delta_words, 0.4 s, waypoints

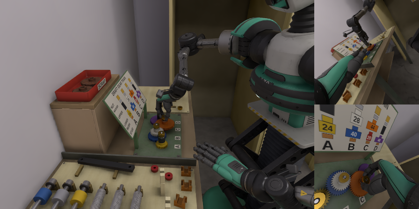R 16 470 764, -1 100 -1, -60 0 80, 19, tips 15 30 124, 23 62 125, 6 65 124, -10 43 56, -22 41 51. L 178 497 444, -23 88 41, 46 47 -75, 30, tips 55 -104 74, 27 -144 97, 4 -153 102, -17 -145 98, -40 -122 85. Base. Camera 547, -2 47 88, 100 3 0

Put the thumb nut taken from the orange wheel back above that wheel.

R left 2 away 2 tipaway 1 cw 27 open 1t500499500i500501500m500501500r500500500l501499501 L right 0 close 1t500500499i501501500m500501500r500500500 B500500500
